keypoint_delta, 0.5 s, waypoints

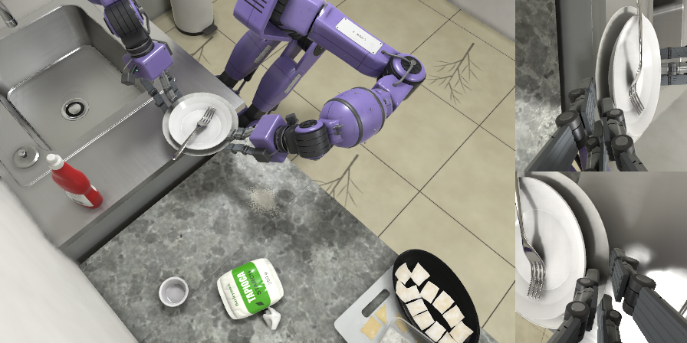R -203 891 647, 32 92 -25, -73 40 56, 6. L -38 897 543, -71 59 37, -53 -80 27, 2. Camera 1044, 2 90 44, 100 -3 0

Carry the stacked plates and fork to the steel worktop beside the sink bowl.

R452507556489503499500498494 L435508538510501513504494513
